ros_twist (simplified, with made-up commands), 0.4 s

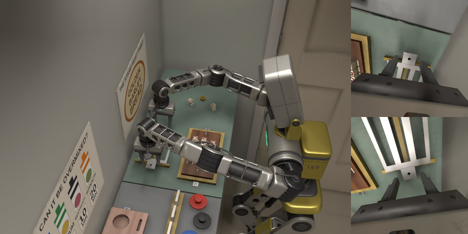R 554 -171 52, 0 0 -100, 99 -11 0, 57. L 578 53 53, -1 0 -100, 99 -11 -1, 57. Base. Camera 345 1084 1382, 8 -70 -71, -99 -10 -2

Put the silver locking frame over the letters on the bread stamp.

right_twist: {linear: {x: 0.000, y: 0.002, z: -0.023}, angular: {x: 0.00, y: 0.00, z: 0.00}}
right_gripper: {position: 0.057}
left_twist: {linear: {x: 0.000, y: -0.001, z: -0.026}, angular: {x: 0.00, y: 0.00, z: 0.00}}
left_gripper: {position: 0.056}
cmd_vel: {linear: {x: 0.000, y: 0.000}, angular: {z: 0.000}}
